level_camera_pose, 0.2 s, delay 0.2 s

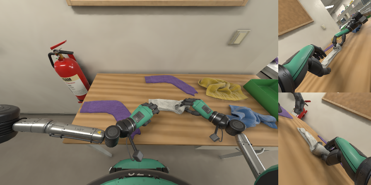R 269 481 299, -38 77 51, -48 -63 61, 8, tips 16 41 122, 20 63 125, 4 63 125, -13 59 122, -28 60 109. L 69 432 217, 46 79 39, -59 61 -53, 44, tips 15 -17 125, 21 -76 125, 4 -76 125, -13 -76 121, -28 -79 109. Base. Head 0 43. Camera 1316, 0 75 66, 100 0 0
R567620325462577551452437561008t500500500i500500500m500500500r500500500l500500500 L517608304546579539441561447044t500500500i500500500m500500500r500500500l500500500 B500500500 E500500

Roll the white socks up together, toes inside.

R567618325467584543447445564000t501512496i500488496m500495498r500499500 L515608304546579540441561446044m500500501
